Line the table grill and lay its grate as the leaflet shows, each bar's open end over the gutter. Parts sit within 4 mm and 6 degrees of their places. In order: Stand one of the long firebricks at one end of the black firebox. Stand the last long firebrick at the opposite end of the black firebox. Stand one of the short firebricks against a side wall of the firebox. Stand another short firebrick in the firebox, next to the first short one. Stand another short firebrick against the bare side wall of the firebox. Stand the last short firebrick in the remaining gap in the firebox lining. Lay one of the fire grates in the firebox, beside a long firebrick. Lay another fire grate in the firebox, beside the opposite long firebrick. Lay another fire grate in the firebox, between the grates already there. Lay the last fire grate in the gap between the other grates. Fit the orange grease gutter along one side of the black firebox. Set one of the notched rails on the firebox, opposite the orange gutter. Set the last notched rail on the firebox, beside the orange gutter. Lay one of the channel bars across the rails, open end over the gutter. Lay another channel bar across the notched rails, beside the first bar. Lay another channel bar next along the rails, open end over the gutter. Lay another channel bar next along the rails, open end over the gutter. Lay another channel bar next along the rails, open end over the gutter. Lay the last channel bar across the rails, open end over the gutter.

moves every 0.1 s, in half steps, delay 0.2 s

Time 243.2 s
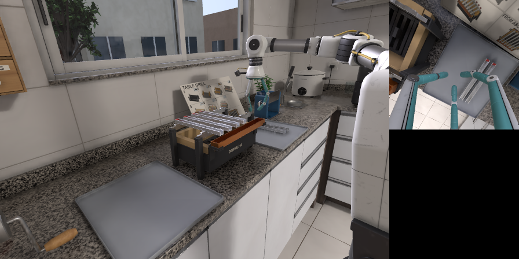C520 R569565494498600499571502570036t500476699i521513699m479513700e647501451

R582586573
R567586557
R548576540
R528558522
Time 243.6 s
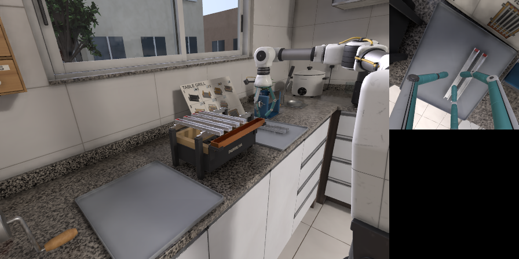C520 R583578507499600499571501570036t500476699i521513699m479513700e652507451

R513536509
R504520501
R500508497501500499500
hold
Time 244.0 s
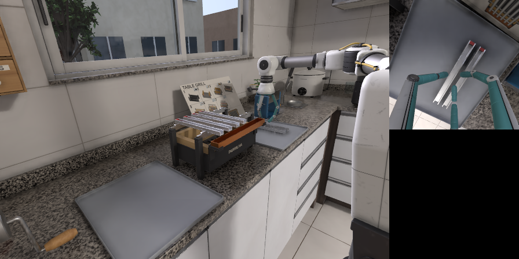C520 R588588511499600499571501570036t500476699i521513699m479513700e654511451

hold
hold
hold
R498502496
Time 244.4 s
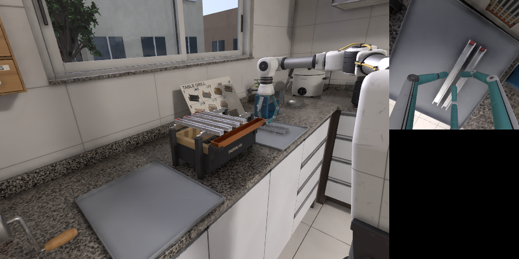C520 R588588511500600500571500570036t500476699i521513699m479513700e654511451

R498510496
R498518496
R498524496
R498524496
R498518496
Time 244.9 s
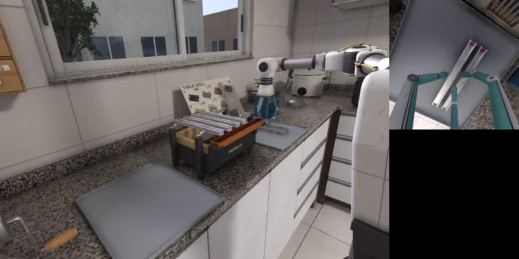C520 R588590511500600500571500570036t500476699i521513699m479513700e654512451

R497512495e496502502
R495508493t500502500i498498500m502498500
R495508493t500504500i496497500m504497500
R497510495t500504500m504497500
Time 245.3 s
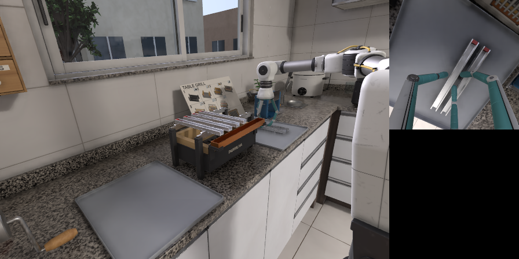C520 R587594511500600500571500570036t500476699i521513699m479513700e654513451

Rt500504500i496498500m504497500
Rt500501500i500500501m504497500
Rt500506498i493495497m507495497
Rt500512496i486491494m514491494
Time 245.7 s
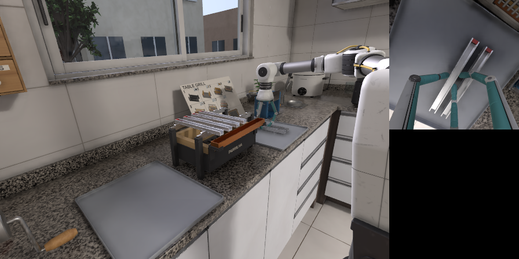C520 R587595511500600500571500570027t500479699i517510699m483510700e653513451

Rt500517495i481488492m519488492
Rt500517495i487489495m514489494
R501494496t500519494i493489497m507488496
R500484497t500517495i496489498m504488497
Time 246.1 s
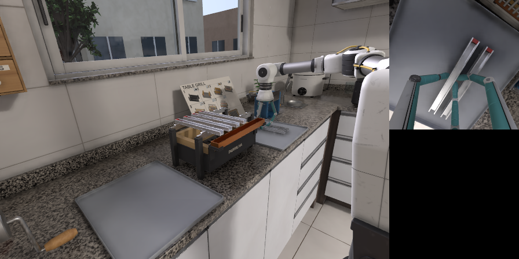C520 R587596511500600500571500570015t500481699i507508696m493508697e653513451

R498468496i497488497m504487497
R495440493t500517494i497487497m503486497
R489412488i490490495m510489495
R479384479
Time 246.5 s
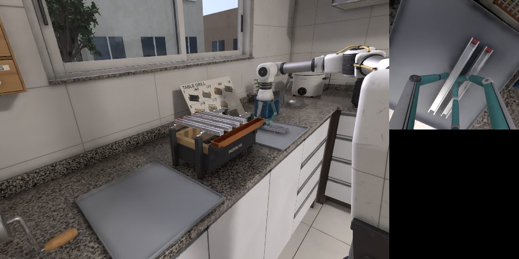C520 R587594511500600500571500570013t500480699i506508697m494508696e653513451

R467370465499500501500
R450366451
R435370437e473450500
R423384424499500501500e466450502
